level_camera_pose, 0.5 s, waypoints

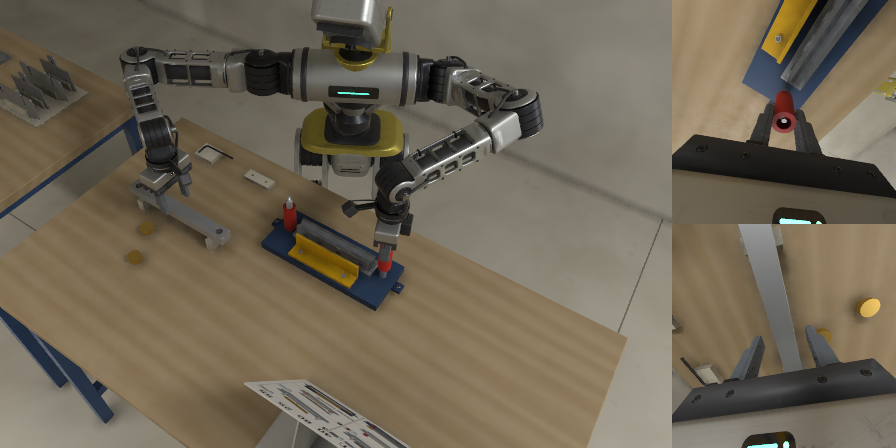R -368 1033 926, 0 100 0, -55 0 -83, 58. L 123 1001 760, 0 100 0, 23 0 97, 28. Base. Camera 1119, 1 77 64, 100 -1 0
R408758482500600500445500417058 L531750440500600500523500597028 B500500500

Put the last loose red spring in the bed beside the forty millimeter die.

L531759440500600500523500597018
